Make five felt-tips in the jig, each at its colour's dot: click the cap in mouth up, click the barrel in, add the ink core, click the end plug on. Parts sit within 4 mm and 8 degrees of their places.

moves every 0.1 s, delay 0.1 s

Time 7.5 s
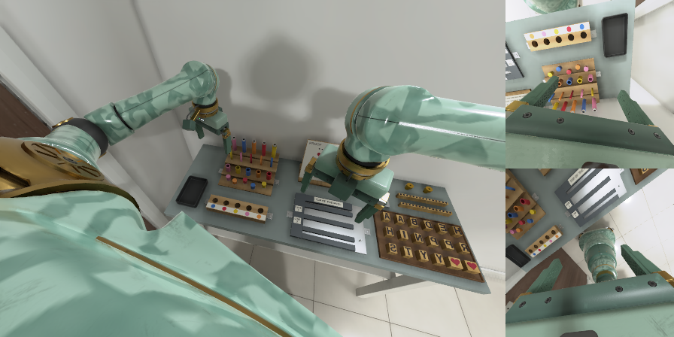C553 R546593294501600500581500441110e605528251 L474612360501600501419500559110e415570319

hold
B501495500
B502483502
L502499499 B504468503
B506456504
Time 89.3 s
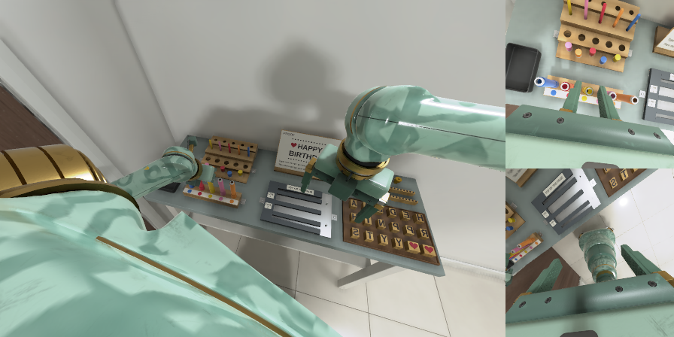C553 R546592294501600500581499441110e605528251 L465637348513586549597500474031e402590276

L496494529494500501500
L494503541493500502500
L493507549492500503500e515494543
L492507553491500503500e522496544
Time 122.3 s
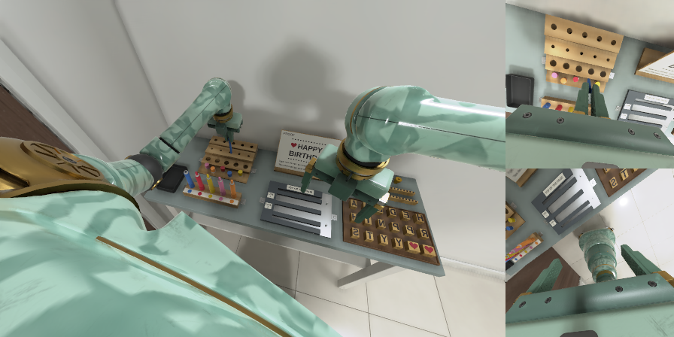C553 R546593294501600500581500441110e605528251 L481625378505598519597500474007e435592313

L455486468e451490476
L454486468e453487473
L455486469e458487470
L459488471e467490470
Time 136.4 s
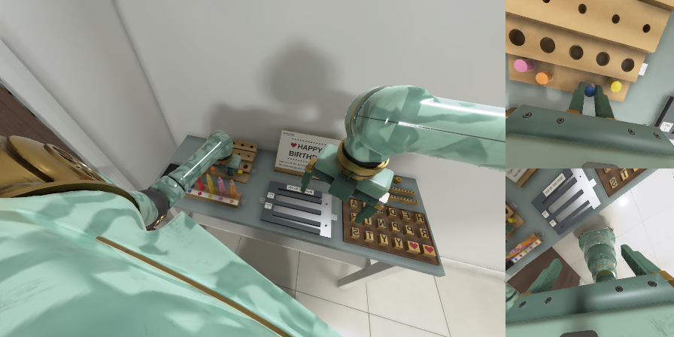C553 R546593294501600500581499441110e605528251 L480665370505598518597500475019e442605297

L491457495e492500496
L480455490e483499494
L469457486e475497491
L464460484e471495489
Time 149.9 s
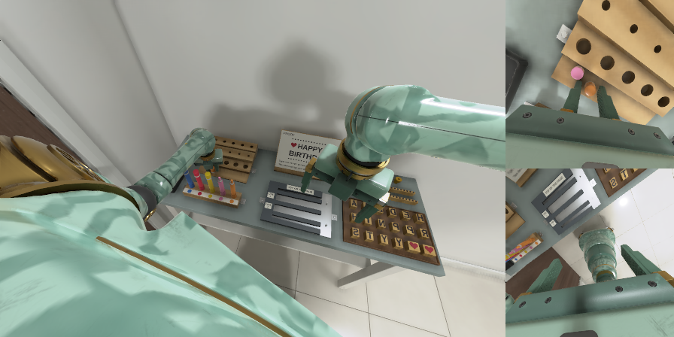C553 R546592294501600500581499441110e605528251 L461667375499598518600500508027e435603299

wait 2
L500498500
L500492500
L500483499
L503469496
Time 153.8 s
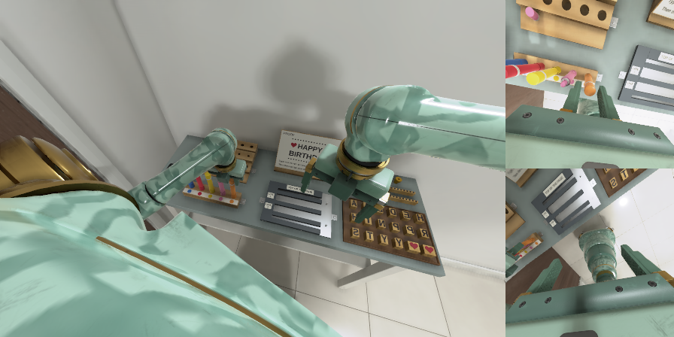C553 R546592294501600500581499441110e605528251 L487638340505598518597500475031e427603291

L498479503
L495476506e497492513
L489485513e496494508
L482496522e495495504
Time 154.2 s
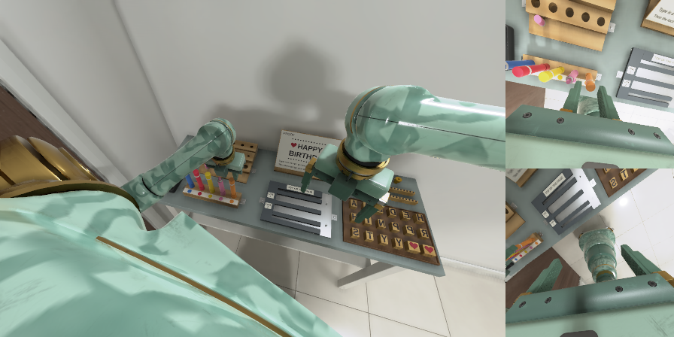C553 R546592294501600500581499441110e605528251 L486631341505598518597500475031e426601295

L475505530e494496502
L471509536e495497502
L470513538e497497503
L469516538e499497504
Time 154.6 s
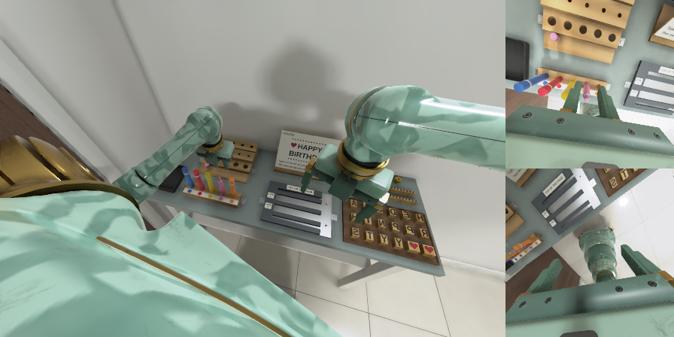C553 R546592294501600500581500441110e605528251 L476632354505598517597499475031e424599296

L470520536e501498505
L472524534e503498507
L473528533e505497508
L475529531e506497510
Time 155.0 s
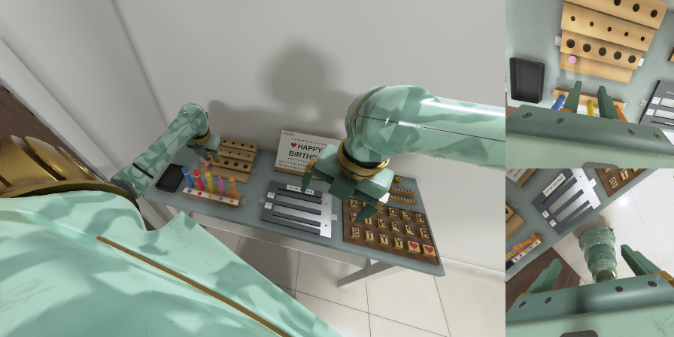C553 R546592294501600500581500441110e605528251 L463641370505598517597499474031e425598299

L481532523e507499508
L487533515e508501506
L494528508e508502502
L498522502
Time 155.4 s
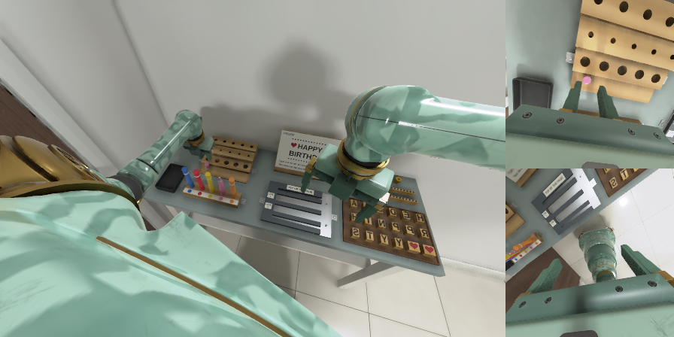C553 R546592294501600500581499441110e605528251 L455654380505598517597499475031e428597303

L500512500
hold
hold
L500500499
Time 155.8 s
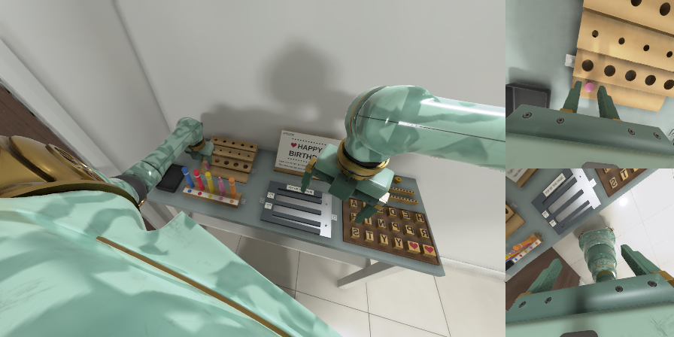C553 R546592294501600500581499441110e605528251 L454660381505598518597500474031e430598303

hold
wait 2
L500506499
L501512499
L501514500
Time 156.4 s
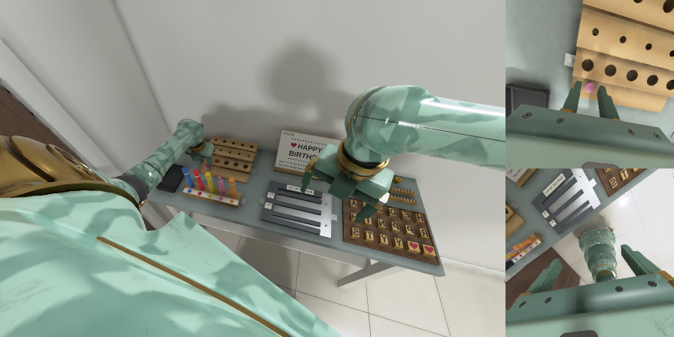C553 R546592294501600500581499441110e605528251 L454663381505598518597500474031e430598303

L500513500
L500508500
L500502500
hold
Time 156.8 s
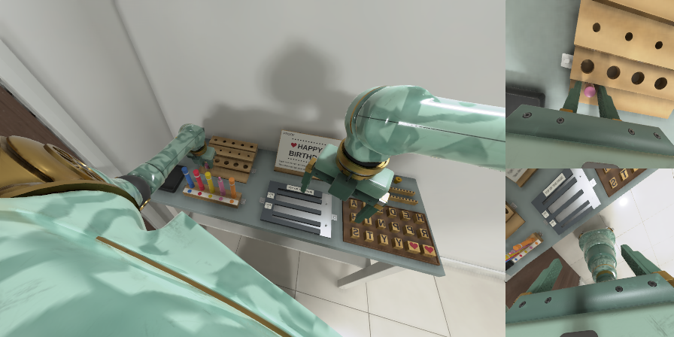C553 R546592294501600500581499441110e605528251 L454667381505598517597500474031e432599303

L500499499500500500470
hold
hold
hold
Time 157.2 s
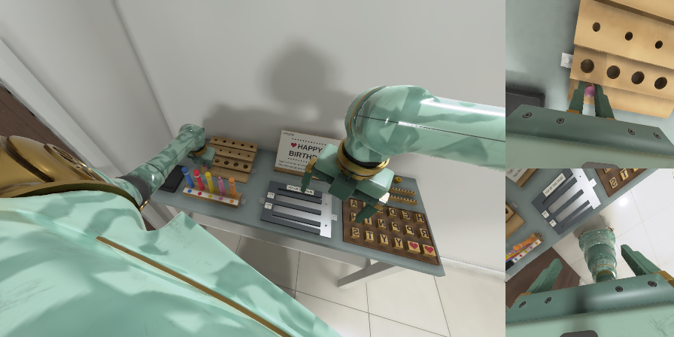C553 R546592294501600500581499441110e605528251 L454667381505598517597500474019e432599303

L500498500
L500492500
L500483499
L502469496
L505458490e488498494
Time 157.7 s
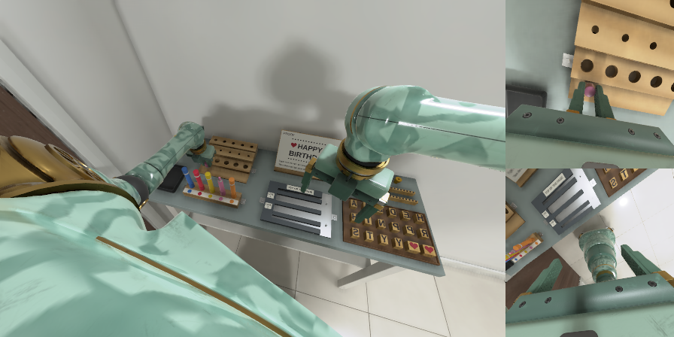C553 R546592294501600500581499441110e605528251 L455663381505598518597500475019e430598303

L511456480e488501489
L517459470e488502487
L520462465e490502488
L522463463e491500491
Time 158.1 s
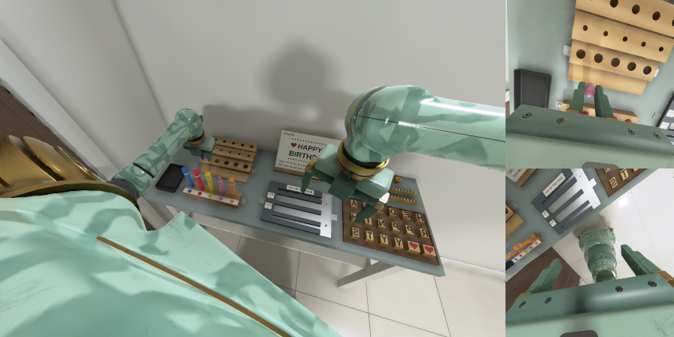C553 R546592294501600500581499441110e605528251 L460643371505598519597500475019e423598297

L523466461e491498494
L523470460e491496497
L522477461e492496499
L521486464e494497499
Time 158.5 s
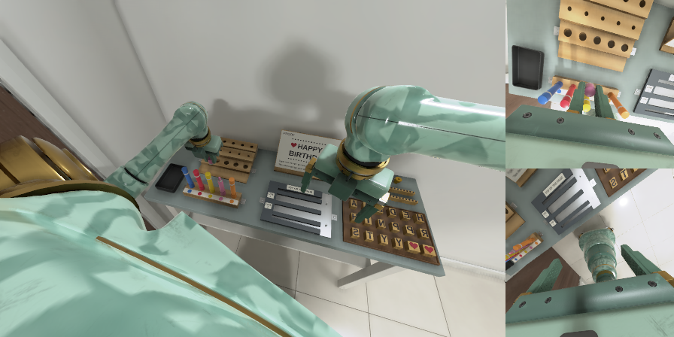C553 R546592294501600500581499441110e605528251 L470629354505598519597500475019e419597295

L516500473e500502495
L511511482e504507490
L505511490e504507491
L502505497
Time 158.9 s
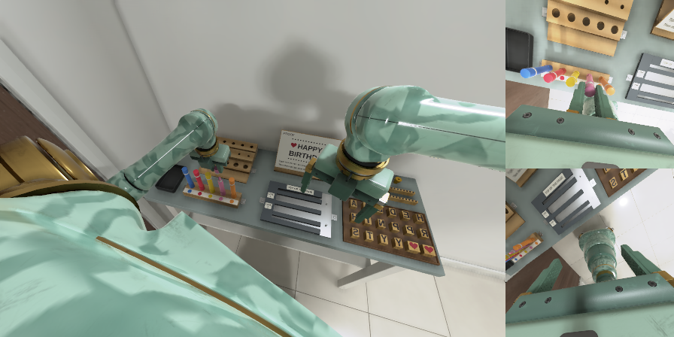C553 R546593294501600500581499441110e605528251 L476629345505598518597500474019e420599293

L500502500
hold
hold
hold
